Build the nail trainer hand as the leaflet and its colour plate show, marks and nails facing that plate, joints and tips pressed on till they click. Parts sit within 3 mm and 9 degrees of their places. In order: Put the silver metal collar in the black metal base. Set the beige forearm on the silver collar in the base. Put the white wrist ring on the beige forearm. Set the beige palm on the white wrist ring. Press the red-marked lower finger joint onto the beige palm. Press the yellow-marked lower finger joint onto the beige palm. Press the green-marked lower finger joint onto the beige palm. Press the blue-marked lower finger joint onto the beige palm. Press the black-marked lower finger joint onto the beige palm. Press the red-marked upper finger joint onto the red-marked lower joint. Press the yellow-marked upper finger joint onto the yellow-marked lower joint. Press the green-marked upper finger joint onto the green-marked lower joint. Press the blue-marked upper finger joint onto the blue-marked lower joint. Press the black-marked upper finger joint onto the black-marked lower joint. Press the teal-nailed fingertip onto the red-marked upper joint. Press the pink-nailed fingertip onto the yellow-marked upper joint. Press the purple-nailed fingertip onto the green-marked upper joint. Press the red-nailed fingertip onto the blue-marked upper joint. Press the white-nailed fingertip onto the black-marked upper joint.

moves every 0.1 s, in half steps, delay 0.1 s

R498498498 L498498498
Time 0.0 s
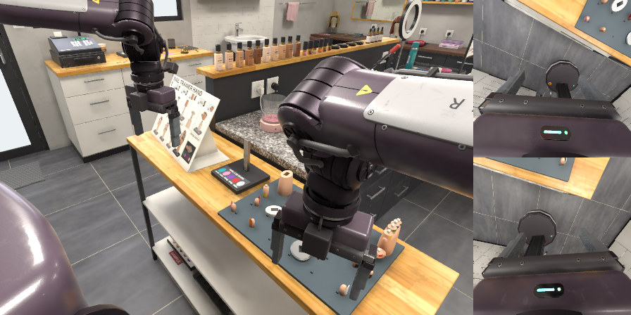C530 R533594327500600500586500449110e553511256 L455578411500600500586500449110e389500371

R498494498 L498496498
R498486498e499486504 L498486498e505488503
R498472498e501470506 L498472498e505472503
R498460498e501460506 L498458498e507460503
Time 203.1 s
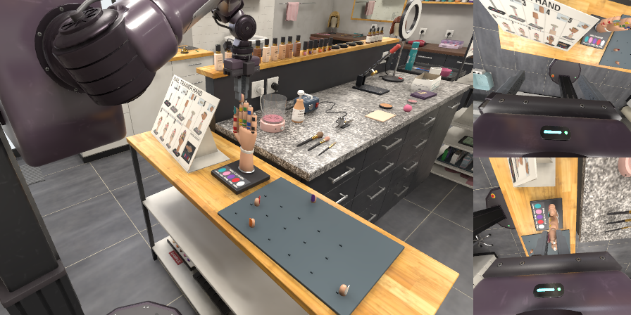C530 R508576484500600500579500561016e500490409 L442542503500600500570500429110e368467486

R501504496
R501506496
R499510496
hold
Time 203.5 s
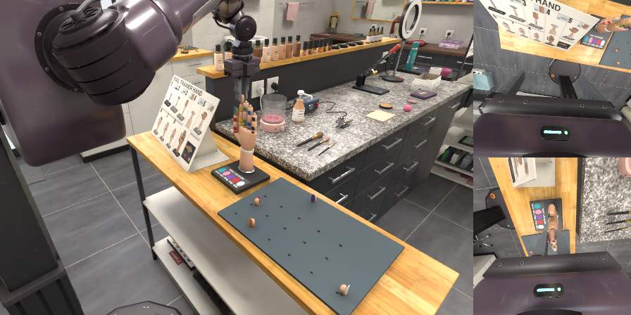C530 R508577484500600500579499561016e500490409 L442542503500600500571500429110e368467486

R501510494
hold
R501510494
hold
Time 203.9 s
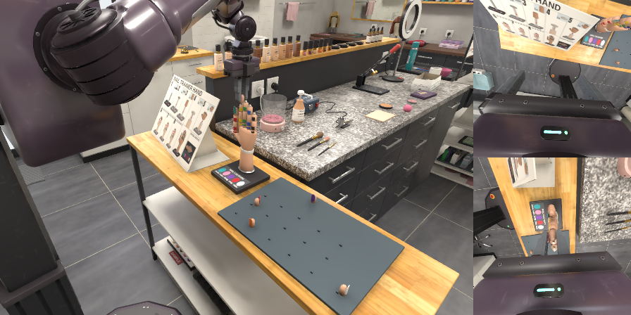C530 R508577485500600501579499561016e500490409 L442542503500600500571500429110e368467486

R500502492
R501494494
R502494498
R502498500
R502506498
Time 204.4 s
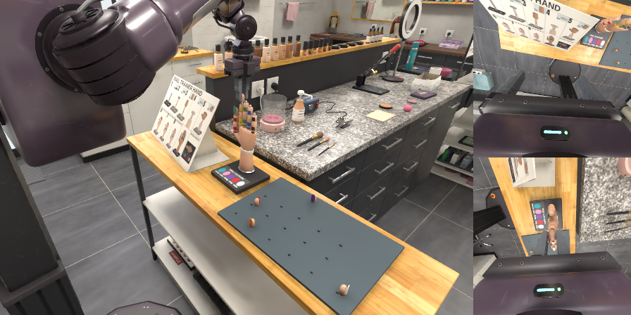C530 R508576485500600500580500561016e499490410 L442542503500600500570500429110e368467486

R499512496
hold
R501510494
hold
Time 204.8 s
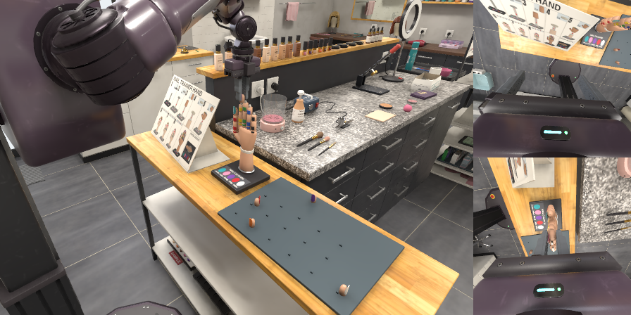C530 R508577485500600500580500561016e499491410 L441542502500600500571500429110e368467486

hold
hold
R501502494
R501494494
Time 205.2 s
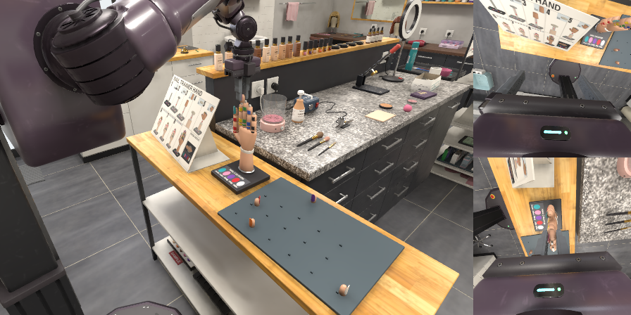C530 R508577485500600500580500561016e499491410 L442542503500600500571500429110e368467486

R500494490
R500498488
R498506488
R498510492
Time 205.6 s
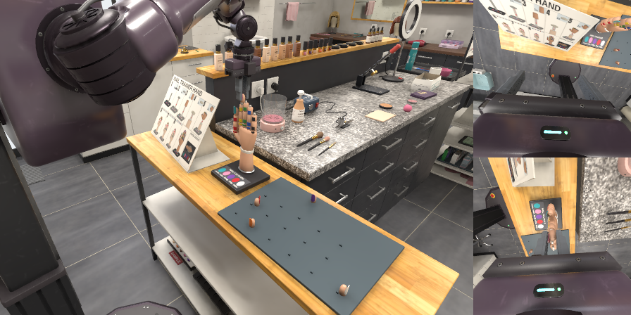C530 R508577484500600500579500561016e500490409 L442542503500600500570500429110e368467486

R499510494
hold
hold
hold
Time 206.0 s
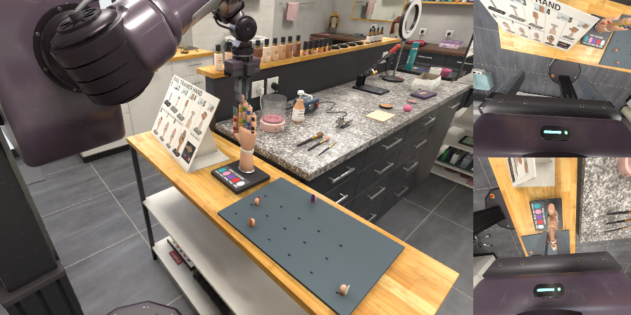C530 R508577484500600501579499561016e500490409 L442542503500600500571500429110e368467486

R501510494
R501506494
R501486494
R498462492
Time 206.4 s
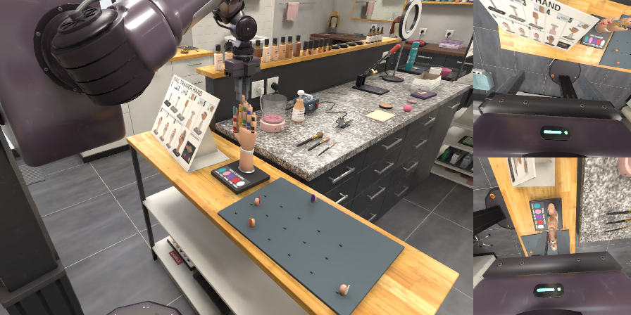C530 R508576484500600500579500561016e500490409 L442542503500600500571500429110e368467486

R490450490
R482456481
R477474476
R479490478
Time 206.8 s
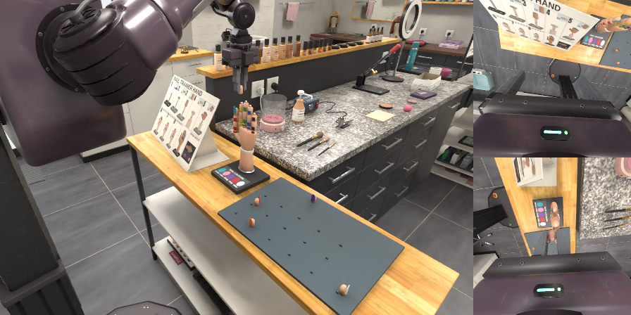C530 R505567481500600500579500561016e500485406 L442542503500600500571500429110e368467486

R489498486
R497500495
hold
hold
